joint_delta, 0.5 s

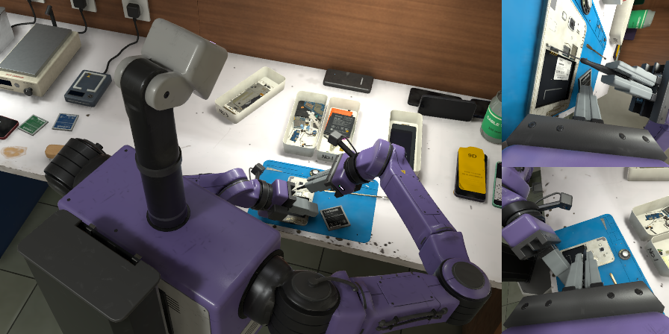R joints 70 43 99 97 94 71 -81, 481 -32 72, -16 69 -71, 98 22 0, 7. L joints 17 31 125 123 1 52 91, 442 -57 33, 57 -67 -47, 23 -42 88, 0. Torso joints 612. Base. Camera -346 -445 1165, 54 39 -75, 58 -81 0

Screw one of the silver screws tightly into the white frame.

R499497499498499499500493 B500500500
